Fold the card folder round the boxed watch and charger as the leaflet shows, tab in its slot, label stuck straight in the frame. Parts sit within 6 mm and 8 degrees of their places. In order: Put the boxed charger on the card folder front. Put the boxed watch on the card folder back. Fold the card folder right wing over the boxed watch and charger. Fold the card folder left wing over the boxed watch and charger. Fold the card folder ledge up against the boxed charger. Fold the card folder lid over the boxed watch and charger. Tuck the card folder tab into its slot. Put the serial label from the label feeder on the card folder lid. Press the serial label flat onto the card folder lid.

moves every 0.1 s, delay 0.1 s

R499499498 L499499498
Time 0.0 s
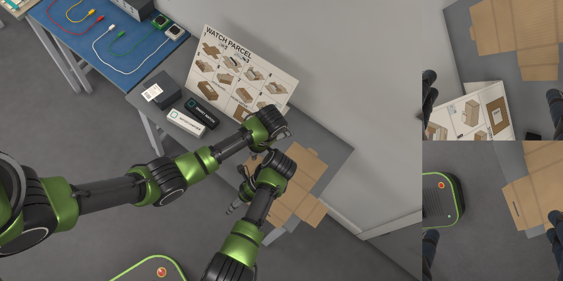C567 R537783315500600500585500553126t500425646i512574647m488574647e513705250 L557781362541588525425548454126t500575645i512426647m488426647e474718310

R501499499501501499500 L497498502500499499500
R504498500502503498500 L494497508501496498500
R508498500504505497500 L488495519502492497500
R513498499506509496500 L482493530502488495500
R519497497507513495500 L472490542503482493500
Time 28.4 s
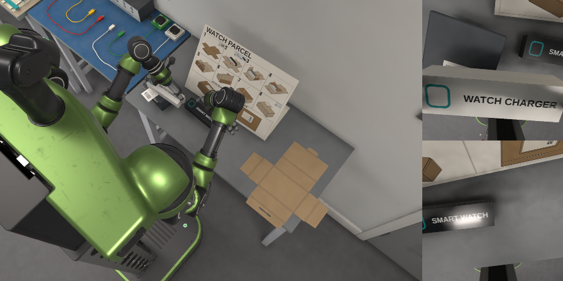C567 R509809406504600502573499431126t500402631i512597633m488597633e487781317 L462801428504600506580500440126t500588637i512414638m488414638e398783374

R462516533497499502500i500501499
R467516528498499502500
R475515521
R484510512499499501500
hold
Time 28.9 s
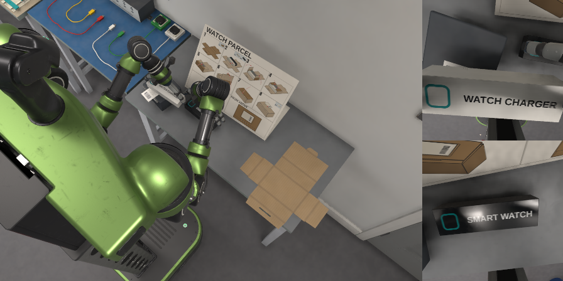C567 R497815417502600498574498432126t500402630i512598632m488597632e486779324 L462801428504600506580500440126t500588637i512414638m488414638e398783374

R497501502500500500500
R499500500 Lt500481509i500515507m500515507
hold
hold
R500507499
R501515499
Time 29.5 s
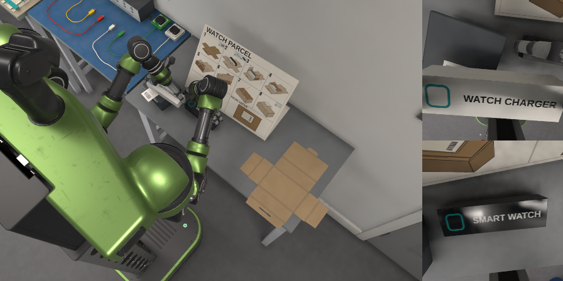C567 R496816417502600498574498432126t500402630i512598632m488597632e486779324 L462801428504600506580500440126t500588637i512414638m488414638e398783374

R501526499
R501531499
R500529498
R500522498
R500513499
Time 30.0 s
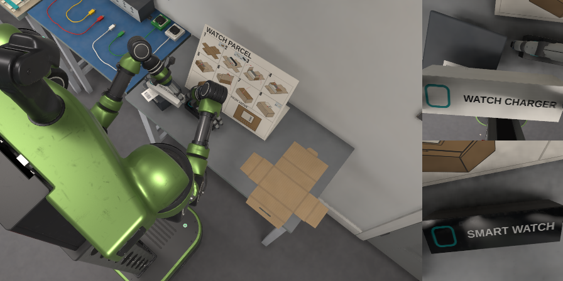C567 R496827417502600498574498432126t500402630i512598632m488597632e486780323 L462801428504600506580500440126t500588637i512414638m488414638e398783374

R500506499
hold
hold
hold
Rt500505503i500495503m500496502
Rt500512509i500488508m500488507
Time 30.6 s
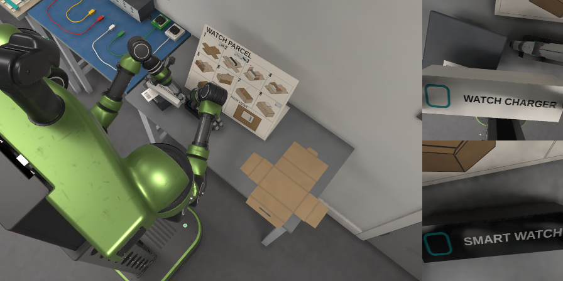C567 R497828417502600498574498432126t500403631i512597632m488596633e486780323 L462801428504600506580500440126t500588637i512414638m488414638e398783374

Rt500512509i500488508m500488507
Rt500512508i500490507m500489507
Rt500506503i500495503m500497502
Rt500514506i500489505m500491504
Rt500522510i500482508m500483508
Rt500525510i500480508m500481508
hold
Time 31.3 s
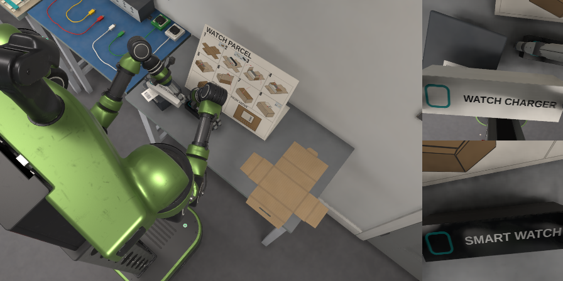C567 R496828417502600499574498432126t500413637i512588638m488588638e486780323 L462801428504600506580500440126t500588637i512414638m488414638e398783374

Ri500481508
hold
hold
hold
hold
Lt500480509i500515506
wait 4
R500499499
R500498499
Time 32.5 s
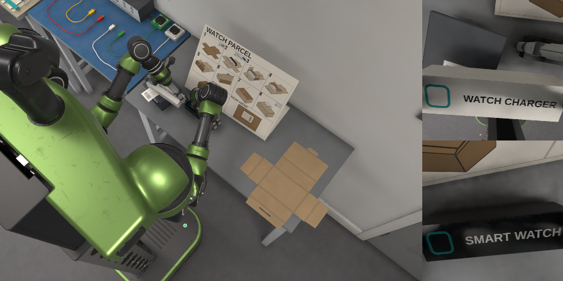C567 R496828417502600499574498432126t500413637i512588638m488588638e486780323 L462801428504600506580500440126t500588637i512414638m488414638e398783374

R500495499
R500491499
R500486499
R501478497
R504470494501500500500
R513464487502500499500
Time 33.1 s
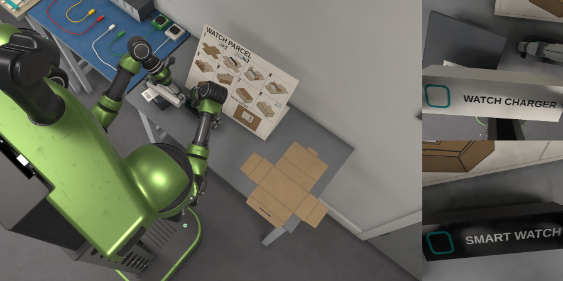C567 R497823417502600499574498432126t500413637i512588638m488588638e486780323 L462801428504600506580500440126t500588637i512414638m488414638e398783374

R522462478502500499500
R534464468503501498500
R542467460504501497500
R548472454504502497500
R551475451504502497500
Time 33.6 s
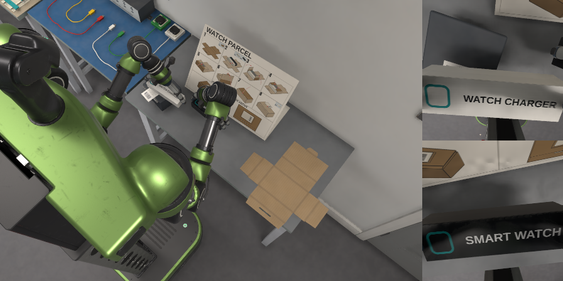C567 R508810407504600503573499432126t500413637i512588638m488588638e487781316 L462801428504600506580500440126t500588637i512414638m488414638e398783374

R552479450t500522509i500480508m500481508
R553481450
R552485451500501499500
R549488454
R540491462
